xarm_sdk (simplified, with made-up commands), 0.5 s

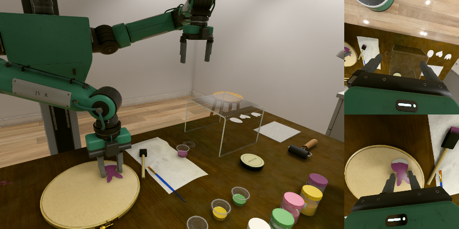R 686 54 22, 0 0 -100, 7 100 0, 38. L 535 456 297, 0 0 -100, 0 100 0, 110. Camera 1186 -84 422, -76 52 -40, 54 84 5
right.set_servo_cartesian([686.3, 54.3, 22.5, 179.7, -0.1, 175.8])
right.set_gripper_position(291)
left.set_servo_cartesian([535.4, 455.9, 297.2, -179.9, -0.1, -180.0])
left.set_gripper_position(850)

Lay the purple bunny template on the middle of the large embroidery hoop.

right.set_servo_cartesian([686.0, 54.8, 21.3, 179.8, -0.2, 175.8])
right.set_gripper_position(234)
left.set_servo_cartesian([535.2, 455.9, 297.5, -180.0, -0.1, -180.0])
